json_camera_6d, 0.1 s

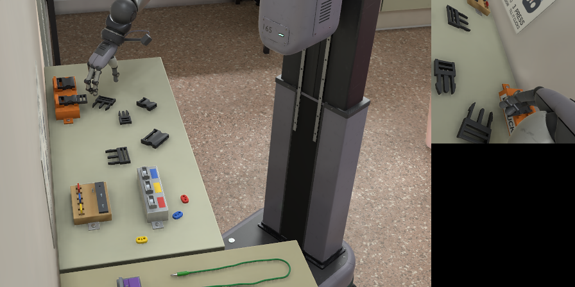R -297 -158 1889, -2 80 60, -63 45 -63, 70, tips 12 -2 104, 20 80 106, 5 81 105, -8 34 55. Base. Camera 1058, 3 -80 -59
{"arm": {"position": [-0.297, -0.158, 1.889], "rotation": [0.775, 0.394, -0.494, -0.632, 0.455, -0.628], "gripper": 0.070, "thumb": [0.012, -0.002, 0.104], "index": [0.020, 0.080, 0.106], "middle": [0.005, 0.081, 0.105], "ring": [-0.008, 0.034, 0.055]}, "base": [0.000, 0.000, 0.000]}

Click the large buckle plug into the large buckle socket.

{"arm": {"position": [-0.299, -0.158, 1.888], "rotation": [0.971, 0.167, -0.170, -0.236, 0.575, -0.783], "gripper": 0.070, "thumb": [0.012, -0.002, 0.104], "index": [0.020, 0.081, 0.105], "middle": [0.005, 0.081, 0.105], "ring": [-0.008, 0.034, 0.055]}, "base": [0.000, 0.000, 0.000]}
